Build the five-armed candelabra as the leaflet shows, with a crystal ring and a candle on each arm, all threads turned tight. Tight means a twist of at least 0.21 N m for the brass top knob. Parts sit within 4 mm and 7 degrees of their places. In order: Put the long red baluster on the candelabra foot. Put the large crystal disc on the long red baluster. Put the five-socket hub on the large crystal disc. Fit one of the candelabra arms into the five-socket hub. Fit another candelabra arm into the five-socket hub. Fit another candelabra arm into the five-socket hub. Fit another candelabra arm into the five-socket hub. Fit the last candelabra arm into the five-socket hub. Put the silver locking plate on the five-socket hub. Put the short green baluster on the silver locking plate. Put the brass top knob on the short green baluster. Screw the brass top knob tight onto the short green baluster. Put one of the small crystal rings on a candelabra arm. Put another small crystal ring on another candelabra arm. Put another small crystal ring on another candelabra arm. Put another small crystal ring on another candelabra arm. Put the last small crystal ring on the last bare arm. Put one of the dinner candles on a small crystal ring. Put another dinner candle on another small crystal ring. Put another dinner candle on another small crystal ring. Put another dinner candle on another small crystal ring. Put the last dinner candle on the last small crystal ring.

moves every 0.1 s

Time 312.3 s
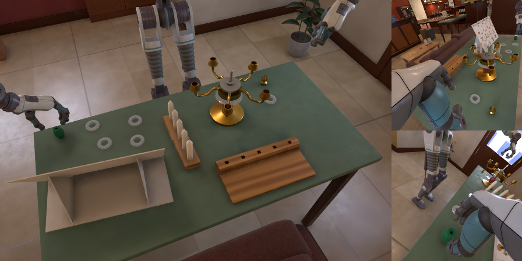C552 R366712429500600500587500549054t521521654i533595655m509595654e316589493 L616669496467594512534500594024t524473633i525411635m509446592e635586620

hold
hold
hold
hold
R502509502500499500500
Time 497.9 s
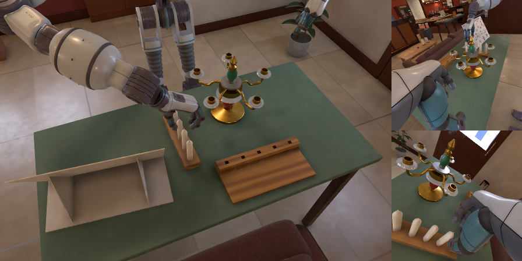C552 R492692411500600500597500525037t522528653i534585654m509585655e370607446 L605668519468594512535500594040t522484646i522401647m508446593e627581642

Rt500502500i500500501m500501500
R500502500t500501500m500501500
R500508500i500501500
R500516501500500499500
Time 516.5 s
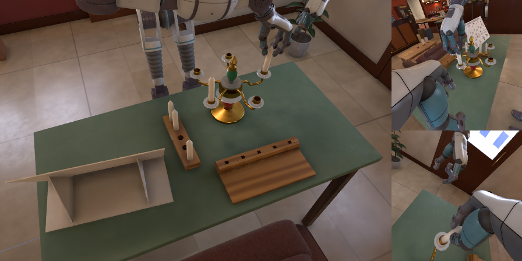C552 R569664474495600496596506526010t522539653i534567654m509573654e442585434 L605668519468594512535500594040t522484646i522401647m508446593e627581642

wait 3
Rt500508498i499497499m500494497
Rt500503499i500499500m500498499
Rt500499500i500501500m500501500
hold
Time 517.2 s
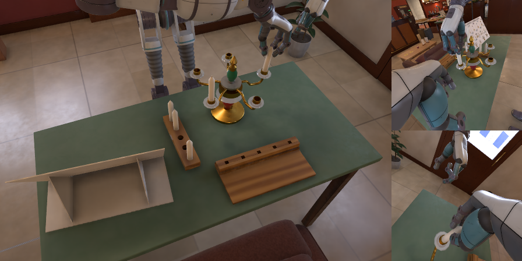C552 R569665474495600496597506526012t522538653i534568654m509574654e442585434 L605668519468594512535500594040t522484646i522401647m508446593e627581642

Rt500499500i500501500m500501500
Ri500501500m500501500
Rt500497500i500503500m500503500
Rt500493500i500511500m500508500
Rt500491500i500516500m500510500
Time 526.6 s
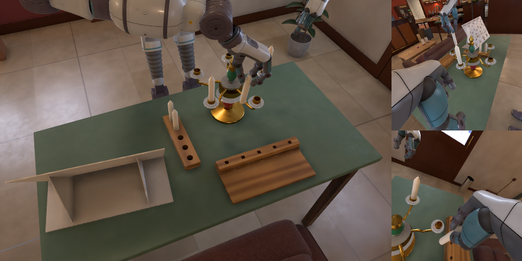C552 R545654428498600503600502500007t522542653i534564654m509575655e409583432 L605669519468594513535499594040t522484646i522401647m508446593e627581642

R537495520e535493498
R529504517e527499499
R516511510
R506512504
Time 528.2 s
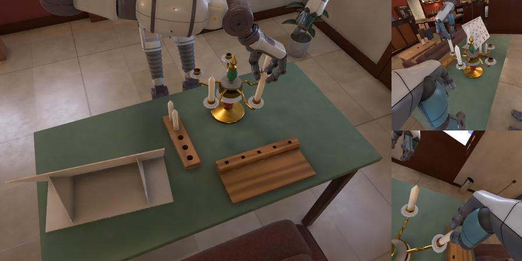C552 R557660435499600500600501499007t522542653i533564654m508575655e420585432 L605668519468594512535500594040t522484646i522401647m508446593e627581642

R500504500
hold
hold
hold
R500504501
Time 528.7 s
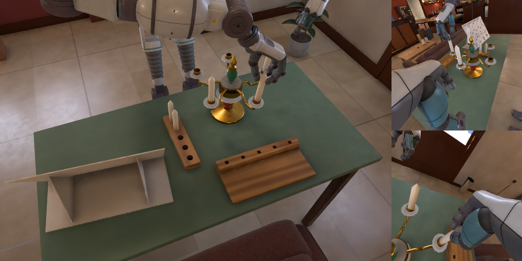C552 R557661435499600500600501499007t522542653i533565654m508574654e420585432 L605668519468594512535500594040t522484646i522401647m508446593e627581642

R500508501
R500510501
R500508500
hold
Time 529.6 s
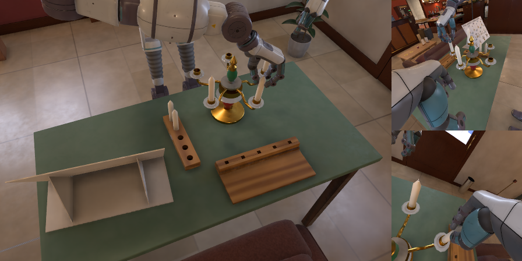C552 R557665435499600500600501500008t522542653i533565654m508575654e420587432 L605668519468594512535500594040t522484646i522401647m508446593e627581642

R500500500t500499500i500501500m500501500
hold
Rt500500499i500502499m500501499
Rt500499500i500502500
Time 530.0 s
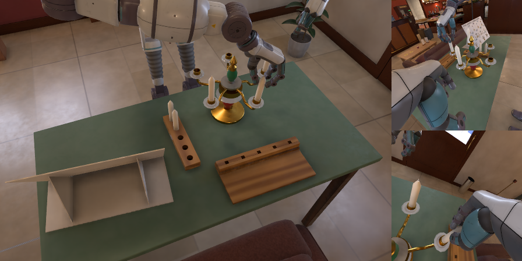C552 R557665435499600500600501499011t522540653i533566654m508577655e420587432 L605668519468594512535500594040t522484646i522401647m508446593e627581642

Rt500495500i500506500m500504500
Rt500491500i501514500m500509500
Rt500490500i500517501m501511500
Rt500494500m501506500
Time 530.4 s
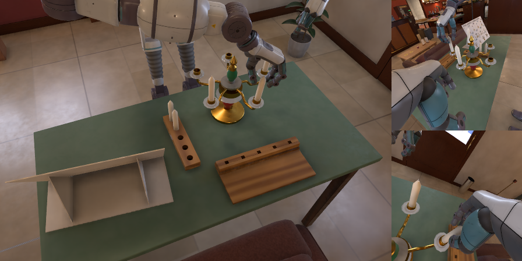C552 R557665435499600500600501500030t522532653i534580654m508585654e420587432 L605668519468594512535500594040t522484646i522401647m508446593e627581642

Rt500499500m501501500
hold
hold
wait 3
R500495500e501493500
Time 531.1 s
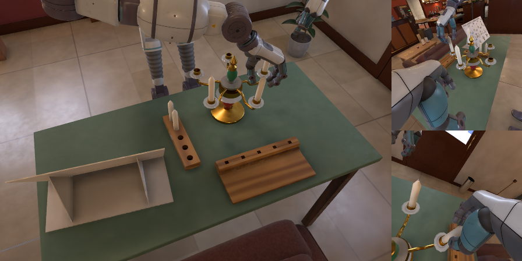C552 R557665435499600500600501500035t522530653i533585655m509586654e420587432 L605668519468594512535500594040t522484646i522401647m508446593e627581642

R501485500
R501475499
R500471500
R496465499500499500500
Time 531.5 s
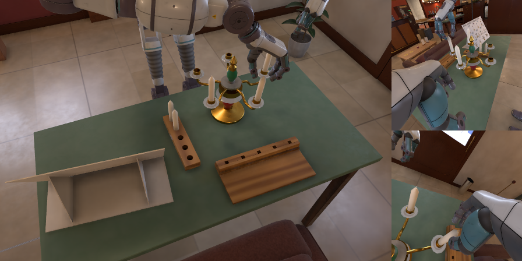C552 R557656435499600500600501499035t522530653i533586655m509586654e420583432 L605669519468594512535500594040t522484646i522401647m508446593e627581642

R488461499501497501500e487480501
R474468499503495501500e475486502
R457483499505492501500e462500503
R446497499506489501500e454512505
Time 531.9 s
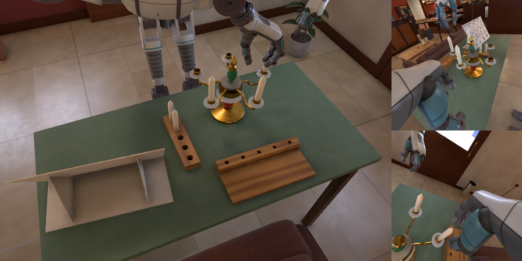C552 R547643435498600502600502507035t522531653i533586655m509586654e410578433 L606669519468594512535500594040t522484646i522401647m508446593e627581642

R442501498506489501500e453515507
R443500498507489502500e455513508
R443502499507489502500e459513510
R444504500507488502500e461513511
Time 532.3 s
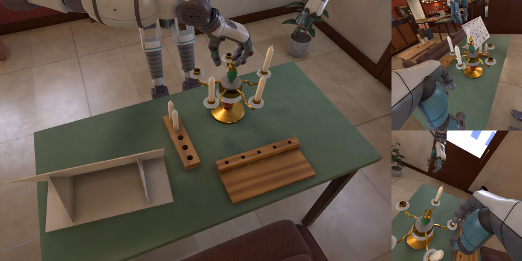C552 R523644434496599510597502523035t522531653i533586655m509586654e390584436 L605669519468594513535500594040t522484646i522401647m508446593e627581642

R444504499506488502500e463510512
R445514499507489503500e467514512
R447520499506490502500e470515512
R452528499506490502500e475516512
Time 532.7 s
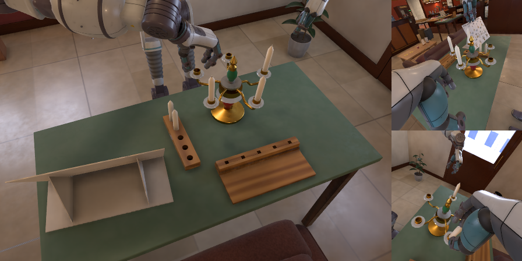C552 R501647434492598516593501538035t522530653i533586655m509586654e375588441 L605668519468594512535500594040t522484646i522401647m508446593e627581642

R458538499505491502500e481519510
R467544499504493502500e487520508
R475551500503495502500e493522506
R483554500502496502500e498522504
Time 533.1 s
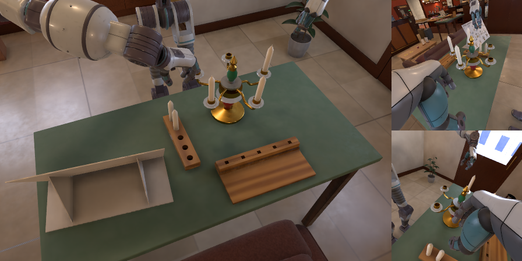C552 R486665434489597521588500548035t522530653i533586655m509586654e368597445 L605668519468594512535500594040t522484646i522401647m508446593e627581642

R489554499e502522502
R494552500e505521501
R497545500e506519501
R499534500500500500500e505514501
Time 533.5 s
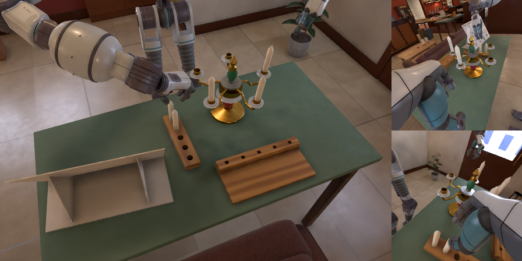C552 R483686433487597522587501549035t522530653i533586655m509586654e369606446 L605668519468594512535500594040t522484646i522401647m508446593e627581642

R498526500
R499516500
hold
hold
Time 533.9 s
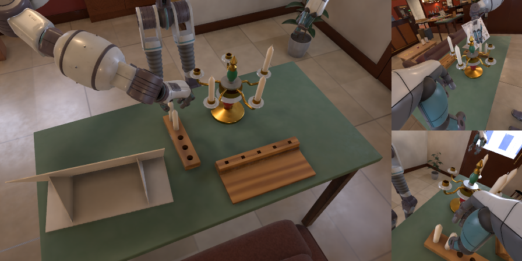C552 R482693433487597522587500549035t522530653i533586655m509586654e371609446 L605668519468594512535500594040t522484646i522401647m508446593e627581642

R500500500
hold
R500505500
R500511500500499500500
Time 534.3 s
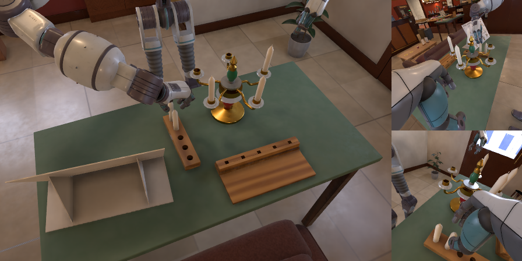C552 R482694433487597522587500549035t522530653i533586655m509586654e371609446 L605668519468594512535500594040t522484646i522401647m508446593e627581642

R500518500
R500521500
R500521500
R500518500e504506500
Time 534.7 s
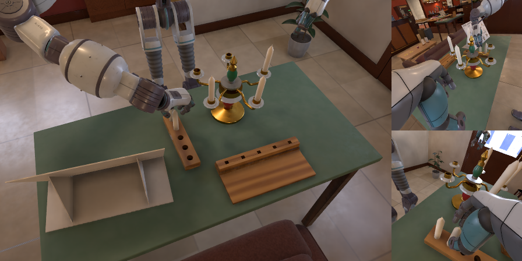C552 R482703434487597522587500550035t522530653i533586655m509586654e373614446 L605668519468594512535500594040t522484646i522401647m508446593e627581642

R500511500
hold
hold
hold
Rt500502500i500498500m500499500
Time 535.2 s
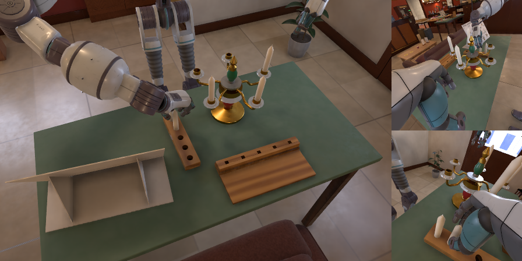C552 R482705434487597522587500550035t522531653i533586655m509586654e373615446 L605668519468594512535500594040t522484646i522401647m508446593e627581642

Rt500505500i500495500m500495500
hold
Rt500504500i500495500m500495500
Rt499503500i500495500m500495500
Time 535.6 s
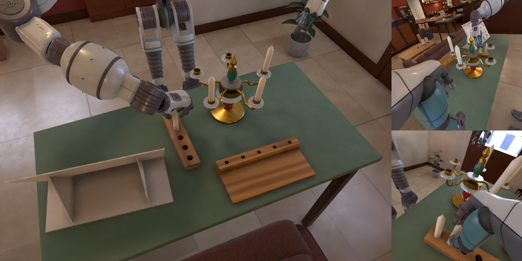C552 R482705434487597522587500550024t522536653i533580655m509580654e373615446 L605668519468594512535500594040t522484646i522401647m508446593e627581642

Rt499503500i500495500m500495500
Rt500504500i500494500m500495500
Rt500504500i500495500m500495500
Rt500504500i500494500m500495500
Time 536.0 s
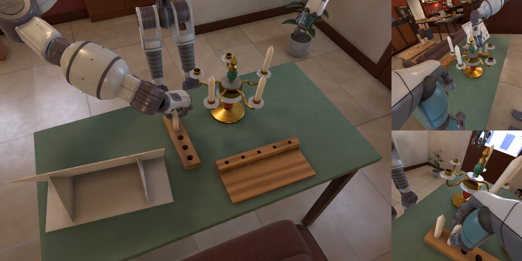C552 R482705434487597522587500550015t521539653i533573655m509575655e373615446 L605668519468594512535500594040t522484646i522401647m508446593e627581642

Rt500499500i500494500m500501500
R500501500i500494500
Rt500505499i500498499m500497499
Rt501513497i499497498m500493498
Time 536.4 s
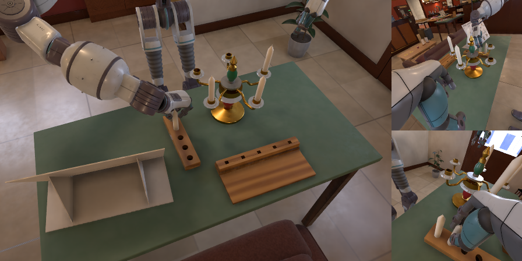C552 R482705434487597522587500550012t521539653i534568655m509575655e373615446 L605668519468594512535500594040t522484646i522401647m508446593e627581642

Rt501513497
R500498500t501513496i499496498m499493497
R500491500t501513496m499492497
R500483500
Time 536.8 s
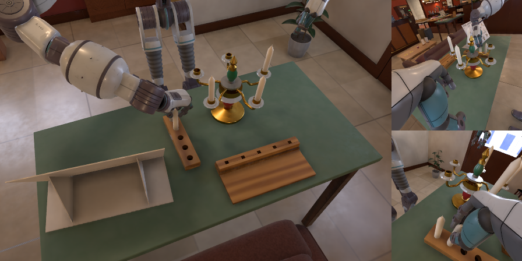C552 R482703434487597522587500550010t522541653i533568654m509575655e373614446 L605668519468594512535500594040t522484646i522401647m508446593e627581642

R500475500
R500470500e495485499
R500462500e494481498
R501456501501500500500e493480498
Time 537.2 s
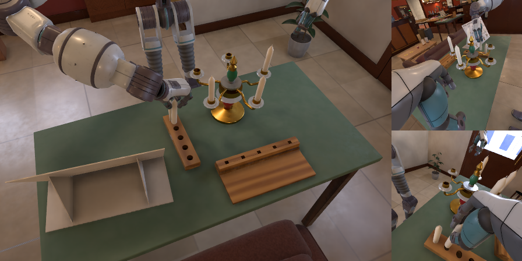C552 R482689434487597522587500550010t522541653i533568654m509575655e370608446 L605668519468594512535500594040t522484646i522401647m508446593e627581642

R501452502m500491496e493479499
R501449502t500514496i499494498m499490496e493478499
R502447503t500512496i499495498m499491496e494478500
R503450508t500514496m499490496e495480499
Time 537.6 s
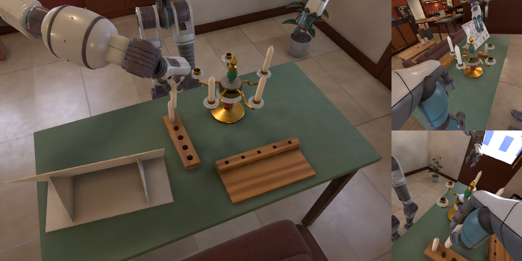C552 R483668435487597522587500550009t522542653i533568654m508575655e367599446 L605668519468594512535500594040t522484646i522401647m508446593e627581642

R507452514500500499500t500516495i499495498m500489495e496480500
R512459524i499494498e498484499
R517469534500500499500t500514496i499496499m500490496e501488499
R520481541500500499500t499512497i499497499m499491496e504493498
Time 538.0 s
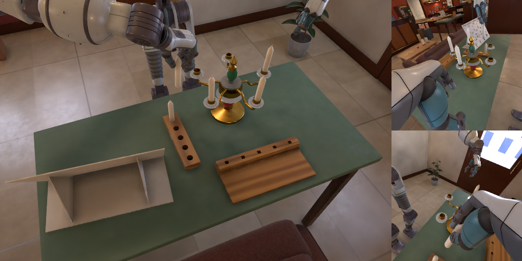C552 R488652446488597521587500550009t522542653i533568654m509575655e366592445 L605668519468594512535500594040t522484646i522401647m508446593e627581642

R522490545t499511497e506497497
R523496546500500498500t499513496i499496499m499490496e508500495
R522500546t500515495m500489495e510501494
R521501543500500498500t500517495i499494498e512501494
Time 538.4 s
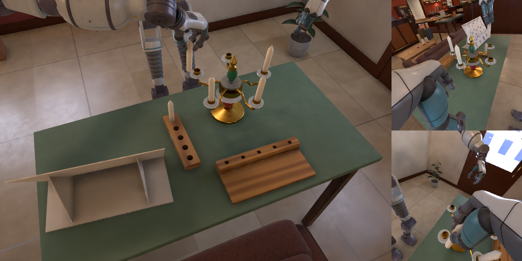C552 R497651466490597520587499550009t522542653i533568654m509575655e370591443 L605669519468594512535500594040t522484646i522401647m508446593e627581642

R517505533500500498500t500516495e511503496
R511511522500500498500m499488495e508506497
R506515511i499495498e504508499
R502516504t499514496i499497499m499489496
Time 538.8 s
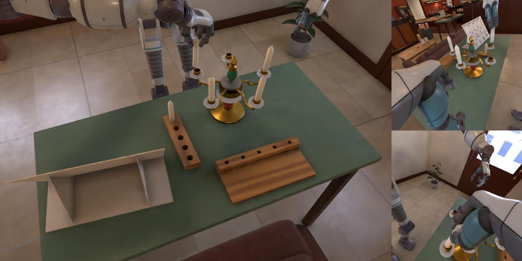C552 R501655474491598520587497550009t522542653i534567654m509575655e374593442 L605669519468594512535500594040t522484646i522401647m508446593e627581642

R500509499t499511497i499498499m500491496
hold
hold
hold
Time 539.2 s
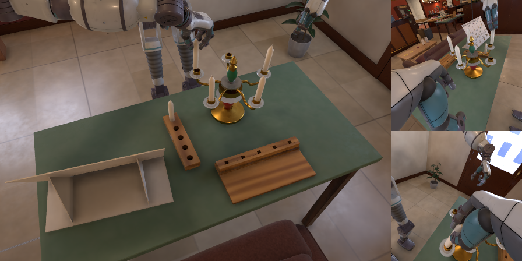C552 R501657474492598520587497550010t522541653i533568654m509575655e373594442 L605668519468594512535500594040t522484646i522401647m508446593e627581642

R500501500499500499500
R499502500498500497500
R498503500498500496500
R498503500498500496500
